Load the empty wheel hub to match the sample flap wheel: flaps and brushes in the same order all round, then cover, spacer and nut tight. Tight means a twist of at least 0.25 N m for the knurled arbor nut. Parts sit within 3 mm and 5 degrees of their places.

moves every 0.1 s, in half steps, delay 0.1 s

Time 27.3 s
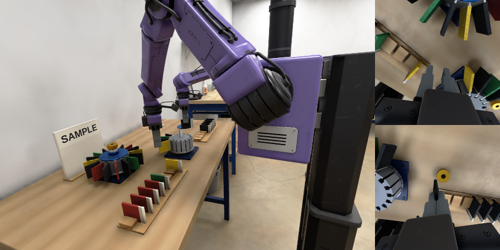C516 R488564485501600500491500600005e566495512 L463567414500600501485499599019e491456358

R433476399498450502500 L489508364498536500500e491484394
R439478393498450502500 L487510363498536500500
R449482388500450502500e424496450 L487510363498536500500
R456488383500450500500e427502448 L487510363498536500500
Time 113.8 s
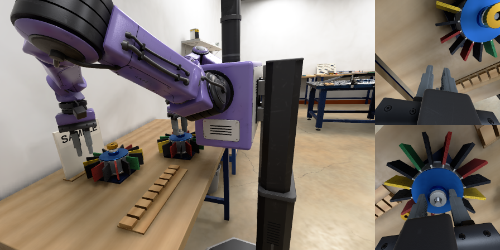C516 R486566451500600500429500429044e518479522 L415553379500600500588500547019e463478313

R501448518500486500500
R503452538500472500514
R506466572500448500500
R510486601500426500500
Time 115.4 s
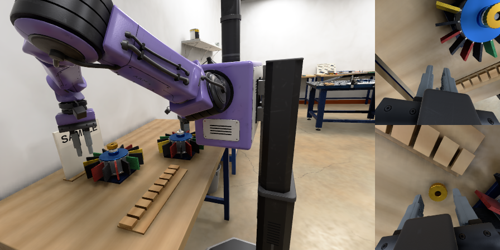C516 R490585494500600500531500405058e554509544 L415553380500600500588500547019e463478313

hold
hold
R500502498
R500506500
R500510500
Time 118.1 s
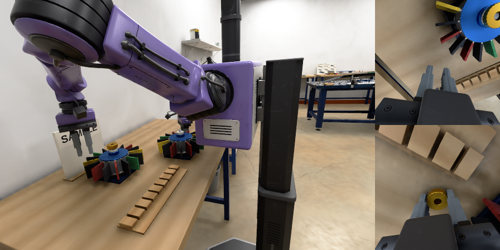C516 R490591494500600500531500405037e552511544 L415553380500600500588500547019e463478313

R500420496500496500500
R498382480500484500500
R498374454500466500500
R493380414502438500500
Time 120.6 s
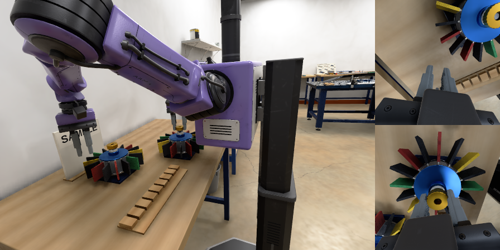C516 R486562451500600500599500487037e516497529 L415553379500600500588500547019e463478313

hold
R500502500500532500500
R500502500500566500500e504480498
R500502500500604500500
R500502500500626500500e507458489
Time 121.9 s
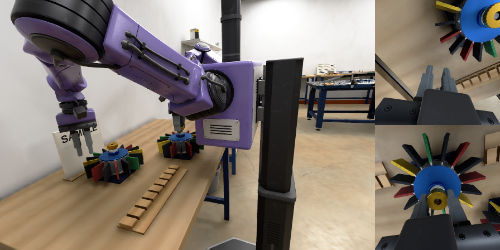C516 R485562451500600500441500419037e521473520 L415553380500600500588500547019e463478313

R502502500500642500500
R502502500500642500500e518440450
R502502500500642500500
R502502500500642500500e519442440
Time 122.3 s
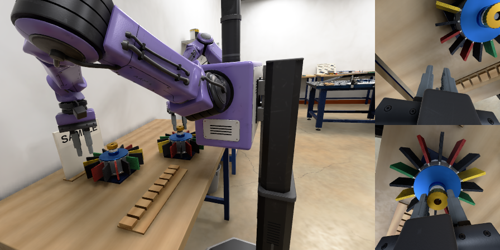C516 R486562451500600500400500493037e524462511 L415553380500600500588500547019e463478313

R502502498500642500500
R502502498500642500500
R502502498500642500500
R502502498500642500500e525456420
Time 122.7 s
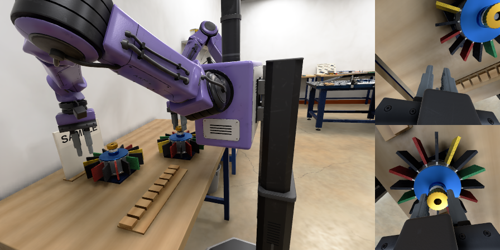C516 R486562451500600500424500564037e527455502 L415553380500600500588500547019e463478313

R502502498500642500500
R502502498500642500500
R500502498500642500500e519478434
R500502498500642500500e509490463
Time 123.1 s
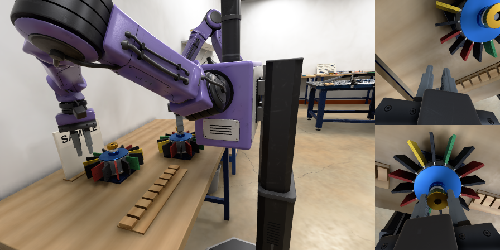C516 R486562451500600500512500599037e533446484 L415553380500600500588500547019e463478313

R500502498500642500500e503496484
R500502498500642500500e500498494
R500502500500642500500e500498496
R500502500498642500500e500498494
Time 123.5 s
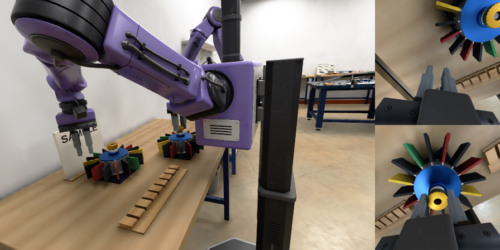C516 R486562451500600500584500554037e533446482 L415553379500600500588500547019e463478313

R500502500498642500500e504496482
R500502500500636500500e511492461
R500500500500612500500
R500500500500580500500
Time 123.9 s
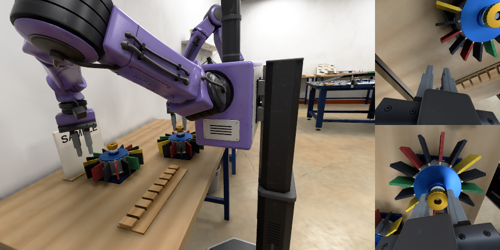C516 R486562451500600500597500475037e535445476 L415553379500600500588500547019e463478313

R500500500500544500500
R500502500500514500510
R500500500500474500500
R500500500500436500500e487506541
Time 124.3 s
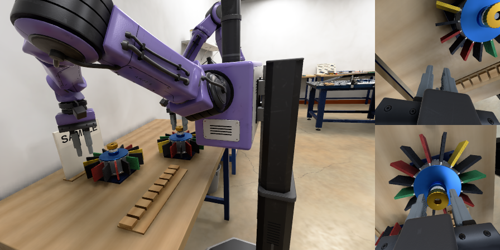C516 R485563451500600500592500460047e536444474 L415553379500600500588500547019e463478313

R500498500500398500500
R500500502500374500500
R500500502500362500500e475524584
R502500500500358500500
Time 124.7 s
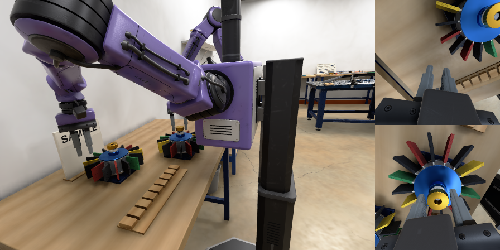C516 R485562451500600500598500518047e533446482 L415553379500600500588500547019e463478313

R500500500500358500500e471540589
R500500500500358500500
R500500500500360500500e473552583
R500500500500360500500
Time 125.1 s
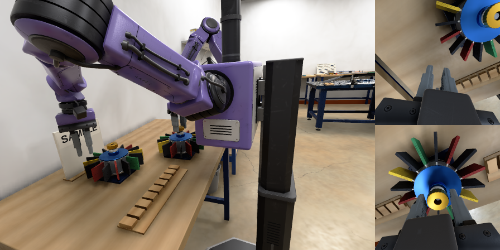C516 R486562451500600500538500592047e527454501 L415553379500600500588500547019e463478313

R500500500500360500500e474558572
R500500500500358500500
R500500500500358500500e477562560
R500502500500358500500
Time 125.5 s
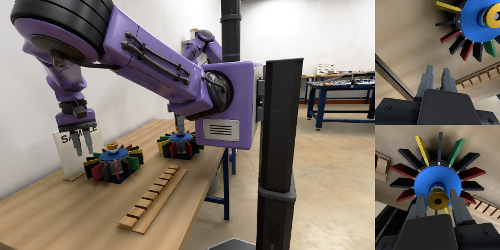C516 R486562451500600500464500593047e524462511 L415553380500600500588500547019e463478313

R500500500500358500500e480564548
R500500500500358500500
R500500500500360500500e483562538
R500502500500360500500
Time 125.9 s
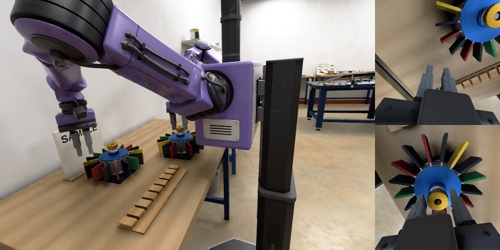C516 R486562451500600500402500521047e520476521 L415553380500600500588500547019e463478313

R500500500500358502500e487562531
R500500500500358502500
R502500500500358500500e488560523
R502502500500358500500
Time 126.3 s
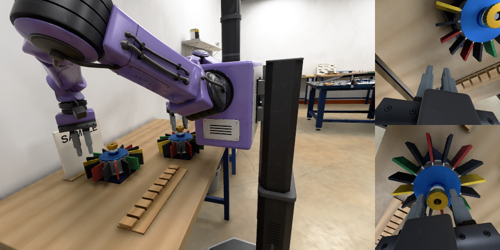C516 R486562451500600500421500438047e518486526 L415553380500600500588500547019e463478313

R500502500500358500500e489560517
R500500500500358500500
R500500500500358500500e491558513
R500500500500358502500
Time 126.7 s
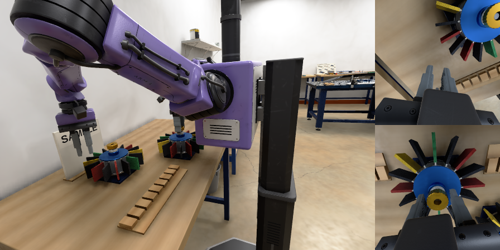C516 R486562451500600500486500401047e516494528 L415553380500600500588500547019e463478313

R500500500500358502500e493560507
R500500500500358500500
R500500500500358500500e494560504
R500500500500364500500
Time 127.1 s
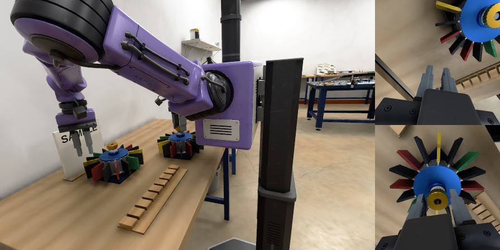C516 R485562451500600500575500434047e515506530 L415553380500600500588500547019e463478313

R500502500500388500500
R500500500500420500500
R500500500500456500500
R500500500500480500500
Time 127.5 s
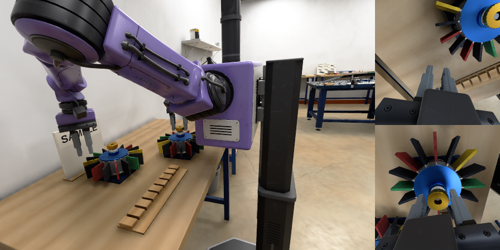C516 R485562451500600500599500484047e514512530 L415553380500600500588500547019e463478313

hold
hold
hold
R502500500500532500460e500496500
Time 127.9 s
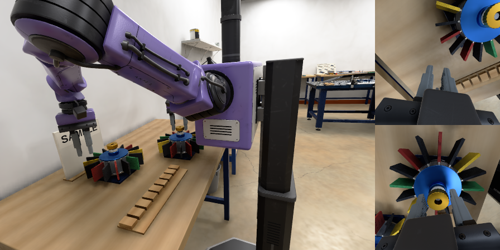C516 R485562451500600500599500487047e514512530 L415553379500600500588500547019e463478313

R502500500500568500460
R500500500500606500461
R500500500500626500500e504452498
R500500500500638500500
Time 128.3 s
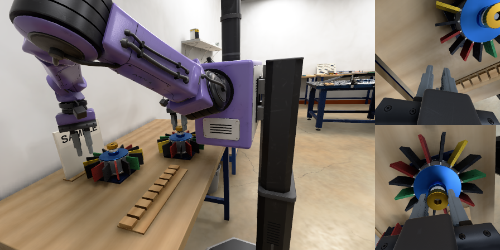C516 R485563451500600500578500438039e515507530 L415553380500600500588500547019e463478313

R500500500500642500500e505448494
R500500500500642500500
R500500500500642500500e507446491
R500500500500642500500
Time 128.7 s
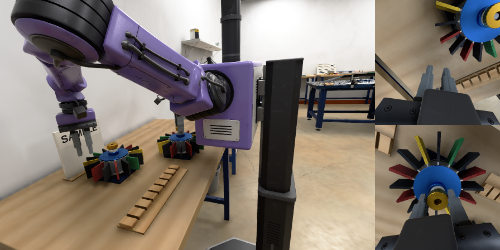C516 R485563451500600500514500401039e516499529 L415553380500600500588500547019e463478313

R500500500500642500500e507448487
R502500500500642500500
R500500500500642500500e509446483
R500500500500642500500
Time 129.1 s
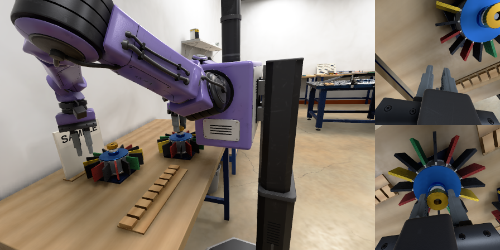C516 R485563451500600500433500426039e517490527 L415553380500600500588500547019e463478313

R500500500500642500500e510446477
R500500500500642500500
R500500500500642500500e514444471
R500500498500642500500
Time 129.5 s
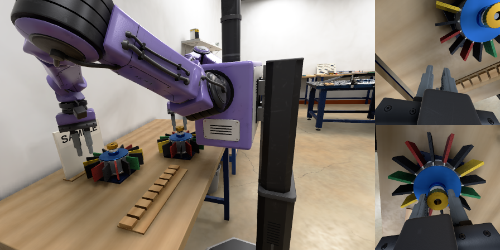C516 R486563451500600500401500515039e520477521 L415553380500600500588500547019e463478313

R500500498500642500500e515442463
R500500498500642500500
R500500500500642500500e518440454
R500500500500642500500
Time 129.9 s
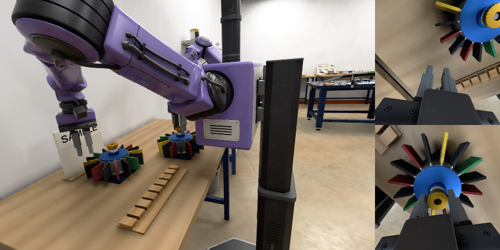C516 R486563451500600500449500586039e522466514 L415553380500600500588500547019e463478313

R500500500500642500500e521442442
R500500500500642500500
R500500500500642500500e524446430
R500500500500642500500
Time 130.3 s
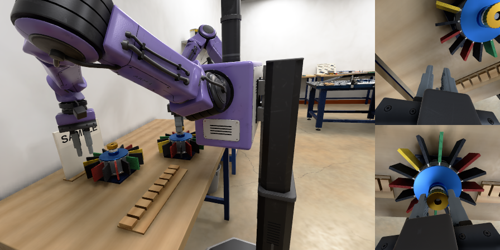C516 R486563451500600500533500594039e526455502 L415553380500600500588500547019e463478313

R500500500500642500500e528454421
R500500500500642500500
R500500500500642500500e527464417
R500500500502642500500
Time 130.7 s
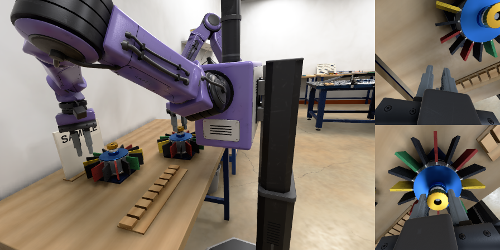C516 R486563451500600499594500534039e531448488 L415553380500600500588500547019e463478313

R500500500502636500500e525476418
R500500500502612500500
R500498500502580500500
R500498500502544500500
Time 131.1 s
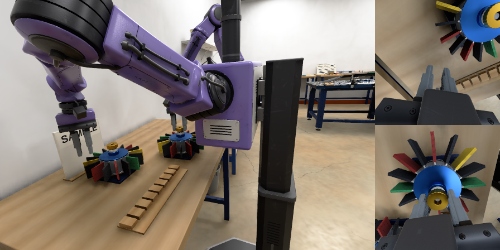C516 R486563451500600500593500464039e535445475 L415553379500600500588500547019e463478313

R500498500500514500510
R500498500500472500508
R500498500500436500500e487506541
R502500500500398500500
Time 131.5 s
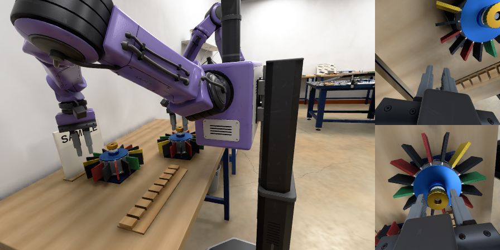C516 R486563451500600500596500471047e535445477 L415553379500600500588500547019e463478313

R500502502500376500500e476520578
R500502502500362500500
R500500500500358500500e471534587
R500500500500358500500
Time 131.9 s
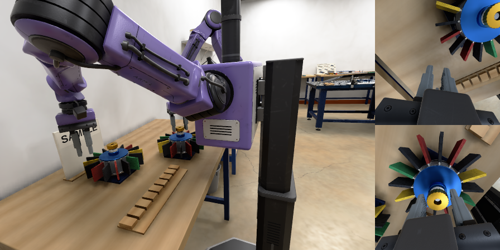C516 R486563451500600500587500549047e530449491 L415553380500600500588500547019e463478313

R500500500500358500500e473544585
R500500500500360500500
R500500500500360500500e474556576
R500500500500360500500
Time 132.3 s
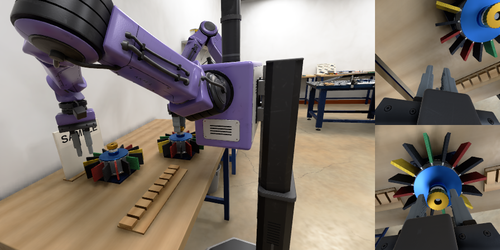C516 R486563451500600500518500598047e526457505 L415553380500600500588500547019e463478313

R500500500500358502500e475562566
R500500500500358500500
R500500500500358500500e480564554
R500500500500358500500
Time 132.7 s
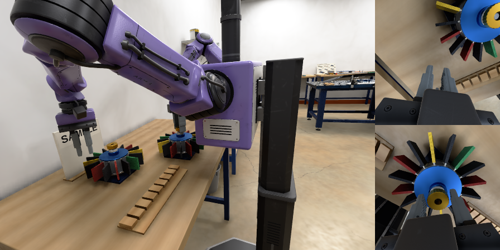C516 R486563451500600500436500576047e522468516 L415553380500600500588500547019e463478313

R500500500500358500500e484564544
R500500500500358500500
R500502500500360500500e483562532
R500502500500360500500
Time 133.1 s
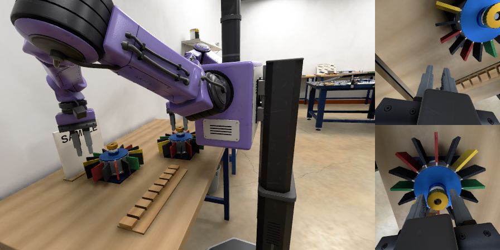C516 R485563451500600500400500499047e519479523 L415553380500600500588500547019e463478313

R502500500500358500500e488560527
R500500500500358502500
R502500500500358500500e490560521
R500500500500358500500
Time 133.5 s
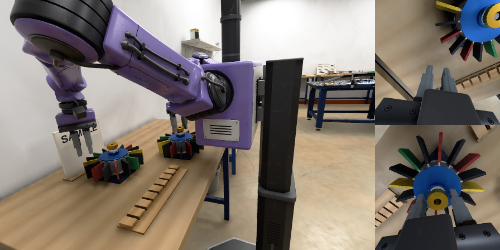C516 R486563451500600500436500423047e517489527 L415553379500600500588500547019e463478313

R500500500500358500500e491558515
R500500500500358502500
R500502500500358500500e493556511
R500500500500358500500
